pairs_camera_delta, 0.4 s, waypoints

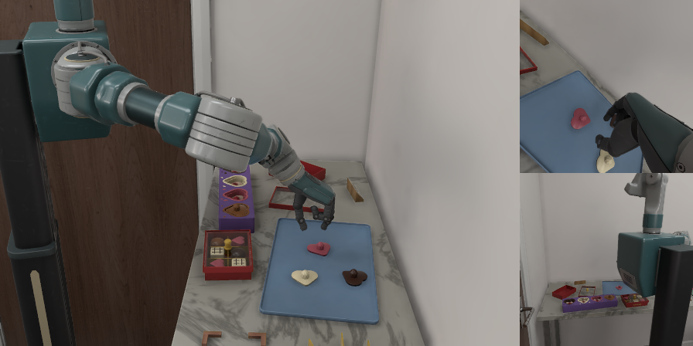R 121 115 1243, -1 92 40, 100 -2 8, 17, tips 15 24 124, 15 69 125, 7 43 74, -10 40 66, -22 39 59. Base. Camera 716, 1 -91 -42

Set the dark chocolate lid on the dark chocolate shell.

position x=+75 y=+44 z=-53 rotation rx=+0.2 ry=-0.5 rz=-0.4 grip=-1 thumb thumb_x=+0 thumb_y=+0 thumb_z=+0 index index_x=+0 index_y=+0 index_z=+0 middle middle_x=+0 middle_y=+0 middle_z=-1 ring ring_x=+0 ring_y=+0 ring_z=+0 little little_x=+0 little_y=+0 little_z=+0 | base forward=+0 left=+0 turn_left=+0.0
